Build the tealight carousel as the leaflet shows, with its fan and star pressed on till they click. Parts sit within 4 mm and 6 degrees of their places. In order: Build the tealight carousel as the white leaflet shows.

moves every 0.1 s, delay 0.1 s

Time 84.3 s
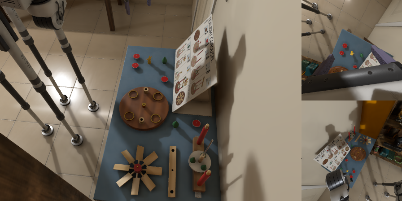C557 R483669495500600502583499556110e411625545

hold
R500497500
R500490500e500491500
R500481500e500482500
R500476500e500476500
R500477500e500477500
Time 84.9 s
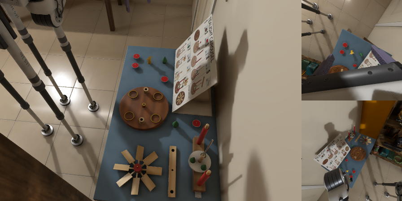C557 R483661495500600503583499556110e411619544

R500481500e500479501
R500490500e500488501
Re500495500
hold
hold
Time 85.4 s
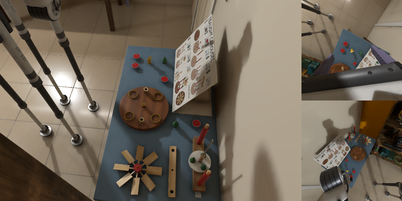C557 R483657495500600502583499556110e411614545

hold
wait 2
B500496500
B500491500
B500485500
B500480500
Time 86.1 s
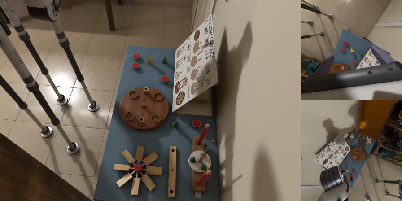C557 R482657493500600502583499556110e410614542

B500475500
B500471500
B500466500
B500463500
B500459500
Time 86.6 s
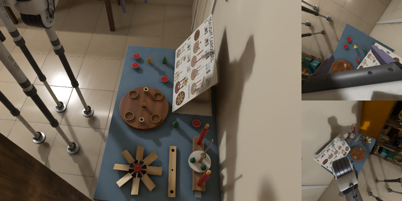C557 R478657478500600502583499556110e406614527

B500457500
B500455500
B500454500
B499454500
B499454500
